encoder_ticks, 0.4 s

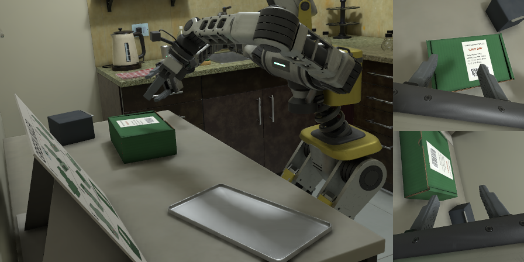R joints 138 79 -146 128 -9 -2 21, 471 -188 142, 72 67 -20, 26 1 96, 70. L joints 122 27 -103 105 -101 64 66, 519 27 176, 64 -20 -74, -30 -95 -1, 70. Torso joints 301. Base. Camera 732 1276 447, -25 -92 -30, -96 28 -7
3617,2944,385,3508,1945,2024,2283,70,3432,2353,876,3238,903,2780,2801,70,301,0,0,2048

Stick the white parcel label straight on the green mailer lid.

done
